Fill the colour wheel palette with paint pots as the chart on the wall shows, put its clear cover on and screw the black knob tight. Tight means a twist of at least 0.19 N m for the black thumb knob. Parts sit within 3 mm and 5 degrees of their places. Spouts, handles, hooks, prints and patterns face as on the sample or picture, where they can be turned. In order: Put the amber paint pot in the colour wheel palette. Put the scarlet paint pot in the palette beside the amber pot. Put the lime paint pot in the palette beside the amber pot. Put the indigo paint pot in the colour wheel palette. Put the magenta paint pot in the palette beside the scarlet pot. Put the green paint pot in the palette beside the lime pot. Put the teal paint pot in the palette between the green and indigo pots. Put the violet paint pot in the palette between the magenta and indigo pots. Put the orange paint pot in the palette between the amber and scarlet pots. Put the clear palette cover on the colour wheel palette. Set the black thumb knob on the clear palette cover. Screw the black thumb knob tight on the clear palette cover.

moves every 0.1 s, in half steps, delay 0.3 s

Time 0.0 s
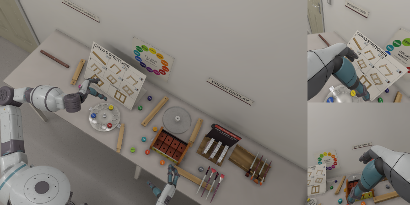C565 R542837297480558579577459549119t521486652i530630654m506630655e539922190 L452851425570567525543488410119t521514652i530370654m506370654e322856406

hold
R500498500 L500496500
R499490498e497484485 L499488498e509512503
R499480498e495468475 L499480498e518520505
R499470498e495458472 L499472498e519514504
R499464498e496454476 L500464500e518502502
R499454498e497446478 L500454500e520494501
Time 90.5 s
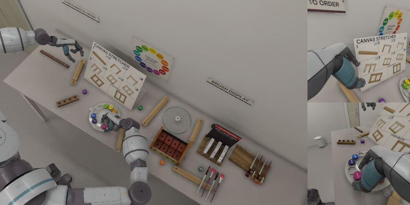C565 R457914388447582478462500592030t522523653i522593654m509554592e513837270 L406866492543581460432500427031t521477654i522407655m509446593e266800442

R518460509502500499500
R545456523502502496500e510470510
R570462538504506489500e511464517
R586474549506510482500e509466521
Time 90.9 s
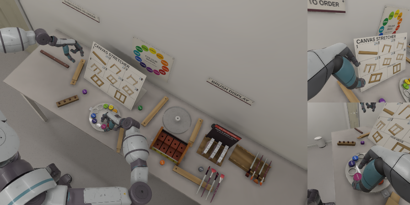C565 R457911388447582478462500592030t522523653i522593654m509554592e513836270 L406866492543581460432500427031t521477654i522407655m509446593e266800442

R593484551508512478500e505472519
R596492551507516477500e505474519
R600494550505520481500e505478519
R602498546502524490500e501488520
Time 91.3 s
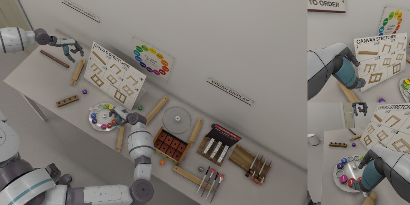C565 R473904396454587484466500594030t522523653i522593654m509554592e515830272 L406866492543581460432500427031t521477654i522407655m509446593e266800442

R607496542501524502500e498502523
R610496537499522511500e492514528
R606510538496520521500e484530550
R596512558497516525500e472536582
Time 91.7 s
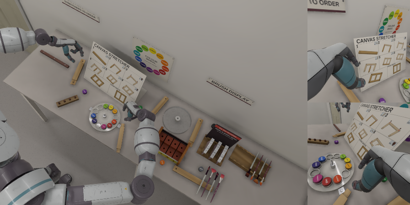C565 R494902407461592492480500598030t522523653i522593654m509554592e516826277 L406866492543581460432500427031t521477654i522407655m509446593e266800442

R574522571498512523500e459538608
R546542576500510518500e449542621
R525548559500506513500
R508550529499504506500
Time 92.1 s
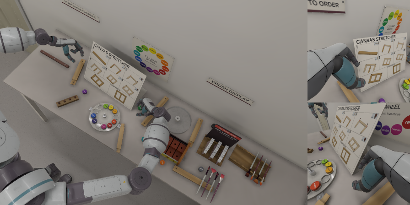C565 R513902415449586496492500600030t522523653i522593654m509554592e513831288 L406866492543581460432501427031t521477654i522407655m509446593e266800442

R502536506
R500518497
hold
R498502501
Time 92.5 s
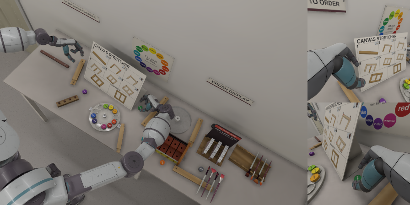C565 R519911427439580498497500600030t522523653i522593654m509554592e503838309 L406867493543581460432500427031t521477654i522407655m509446593e266800442

hold
R498504501t499503500i500497500
R497512500t499504500i500496500
R497518497t499504500i500496500
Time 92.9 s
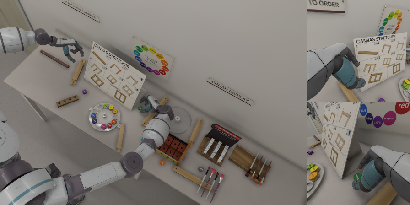C565 R519913427440580498497500600030t522523653i522593654m509554592e502839309 L406866492543581460432500427031t521477654i522407655m509446593e266800442

R499520498t500504500i500496500
R500514500t500503500i500496500
R500508500t500503500i500496500
Rt500503500i500496500
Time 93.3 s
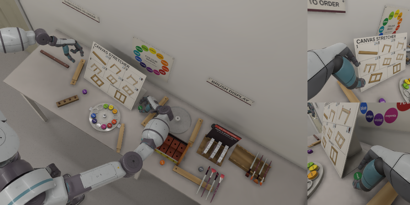C565 R519915427440580498497500600025t521527653i522590654m509554592e501841310 L406866492543581460432500427031t521477654i522407655m509446593e266800442

Rt500504500i500496500
Ri500496500
R500502500t500504500i500496500
Rt500504500i500496500
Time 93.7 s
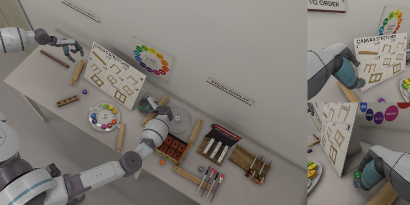C565 R519917427440580498497500600019t521531653i522585655m509554592e500842310 L406866492543581460432500427031t521477654i522407655m509446593e266800442

Rt500501500i500498500
Rt500503499i500496499m500500497
Rm500499496
Rt500506499i501495499
Rm500500496
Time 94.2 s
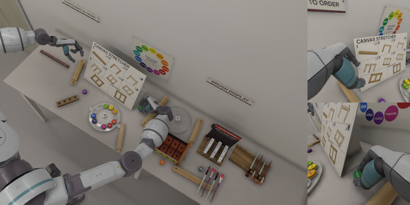C565 R519917427440580498497500600015t521533653i523583655m509554592e500842310 L406866492543581460432500427031t521477654i522407655m509446593e266800442

Rm500500496
hold
R500492500m500501497
R500476500
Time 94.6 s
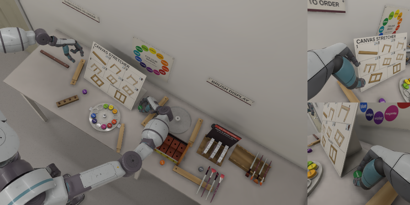C565 R519917427440580498497500600014t522534653i523582655m509553588e500842310 L406866492543581460432500427031t521477654i522407655m509446593e266800442

R501456489
R503440472e538468443
R504436448e547464418
R501442429e546468401
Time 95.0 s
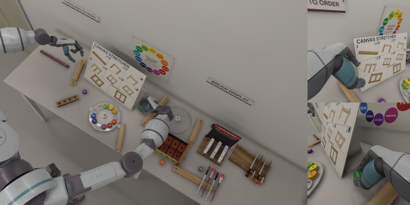C565 R519914427440580498497500600014t521534653i523582655m509555584e501841309 L406866493543581460432500427031t521477654i522407655m509446593e266800442

R478462432e534480403
R439482457e524490421
R413494476e515496439
R411498477e511496447
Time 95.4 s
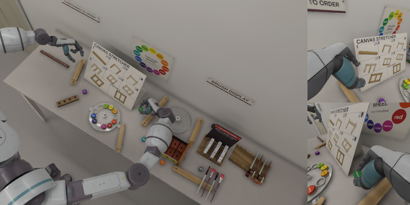C565 R519902415441581498497500600014t521534653i523582655m509555584e510834293 L406866492543581460432500427031t521477654i522407655m509446593e266800442

R429494476e507494455
R450496479e506496469
R470500486
R488500494
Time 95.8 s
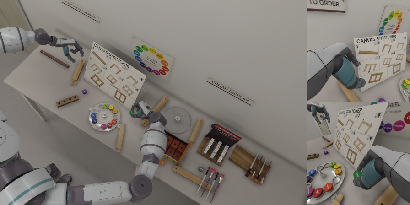C565 R502901409441580498497500600014t521534653i523582655m509555584e514832278 L406866493543581460432500427031t521477654i522407655m509446593e266800442

R498496501
hold
hold
hold
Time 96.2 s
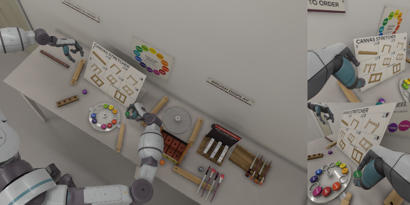C565 R497901406440580498497500600014t521534653i523582655m509555584e515832273 L406866492543581460432500427031t521477654i522407655m509446593e266800442

hold
Rt501505499m500500499 B497503497
B492508493
B486514488
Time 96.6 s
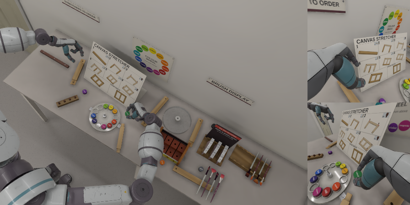C565 R497900407440580498497500600014t521534653i523582655m509555584e515832274 L406866492543581460432500427031t521477654i522407655m509446593e266800442

B481519483
B476525479
B471529475
B468533472
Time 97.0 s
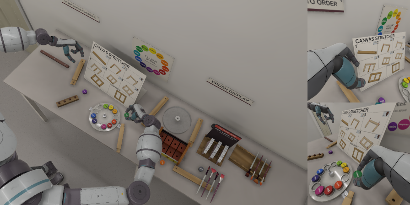C565 R494901404440580500499500600014t521534653i523582655m509555583e510832271 L406867492542581459430500429031t521477654i522407655m509446593e265800444

B465536469
B464538467
B463539466
B463539467
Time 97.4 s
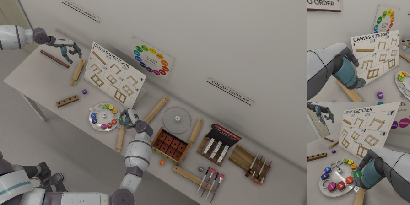C565 R484901395440580504507500600014t521534653i523582655m509555583e492832262 L402866489539581456425500434031t521477654i522407655m509446593e259800451

B463538468
B465536469
B468533471
B472530474
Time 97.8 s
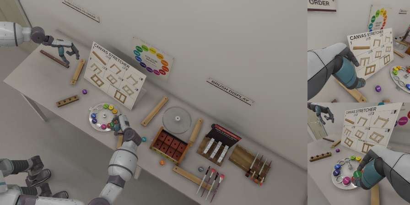C565 R470900385441580510517500599014t521534653i523582655m509555583e466832252 L398866486535581452419500442031t521477654i522407655m509446593e252800463

B476525478
B480520482
B485515487
B491509492
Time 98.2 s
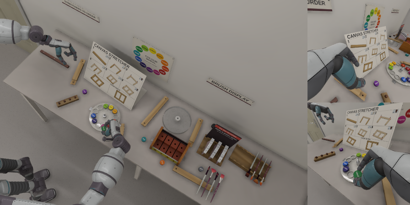C565 R459900378442580514524500597014t521534653i523582655m509555583e442832245 L394866485531581450415500448031t521477654i522407655m509446593e247800473

B496504497
Rt502505499i500495499
hold
hold
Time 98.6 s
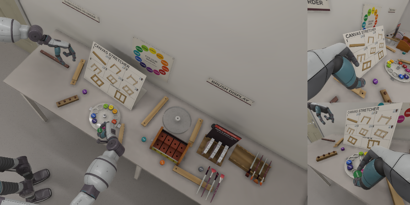C565 R453900374443580517528500596014t521534653i523582655m509555583e430832242 L392866484529581449413501451031t521477654i522407655m509446593e245800478

hold
hold
hold
hold
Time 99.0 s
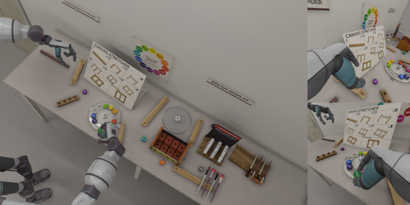C565 R454901374442580517528500596014t523534653i523582655m509555583e430832242 L393867484529581449413500451031t521477654i522407655m509446593e245800478

hold
R499496509499504497500
R497492519498512496500
R493488526495522492500
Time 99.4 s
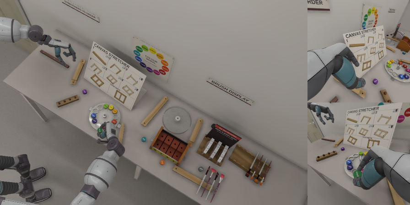C565 R453901374442580517528500596014t523534653i523582655m509555583e430832242 L393866484529581449413500451031t521477654i522407655m509446593e244800478

R491490525493528488500
R491488525494532487500
R492488523494534487500
R490490522495532490500t500505499
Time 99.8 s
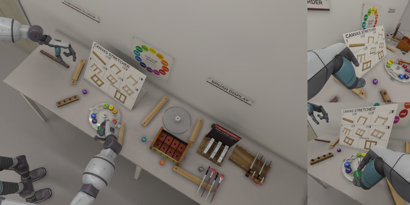C565 R453900378446582520536501593014t523534653i523582655m509555583e431829241 L393866484529581449413500451031t521477654i522407655m509446593e244800478

R490490520494530491500e515430517
R491494518493528493500e508466513
R492494519493530493500e502498508
R493494522494532494500
